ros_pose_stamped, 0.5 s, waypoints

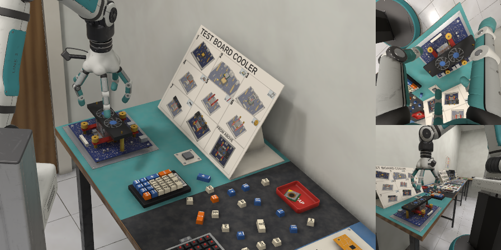R 538 -159 170, 0 1 -100, 53 -85 -1, 107, tips 0 -62 147, 107 -35 135, 36 50 147, -36 49 147, -109 -36 132. Base. Camera -953 -409 1085, 83 1 -56, 3 -100 4
pose: {position: {x: 0.5383, y: -0.1585, z: 0.1703}, orientation: {x: -0.961, y: -0.278, z: 0.002, w: 0.003}}
gripper: {position: 0.1068}
thumb: {thumb_x: 0.0000, thumb_y: -0.0618, thumb_z: 0.1467}
index: {index_x: 0.1066, index_y: -0.0348, index_z: 0.1347}
middle: {middle_x: 0.0359, middle_y: 0.0495, middle_z: 0.1467}
ring: {ring_x: -0.0360, ring_y: 0.0494, ring_z: 0.1466}
little: {little_x: -0.1092, little_y: -0.0355, little_z: 0.1325}
base: {forward: 0.0000, left: 0.0000, turn_left: 0.000}

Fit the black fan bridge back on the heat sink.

pose: {position: {x: 0.5107, y: -0.1491, z: 0.1907}, orientation: {x: -0.961, y: -0.278, z: 0.002, w: -0.001}}
gripper: {position: 0.1093}
thumb: {thumb_x: 0.0000, thumb_y: -0.0627, thumb_z: 0.1467}
index: {index_x: 0.1106, index_y: -0.0361, index_z: 0.1308}
middle: {middle_x: 0.0368, middle_y: 0.0507, middle_z: 0.1466}
ring: {ring_x: -0.0366, ring_y: 0.0507, ring_z: 0.1465}
little: {little_x: -0.1118, little_y: -0.0366, little_z: 0.1298}
base: {forward: 0.0000, left: 0.0002, turn_left: 0.001}
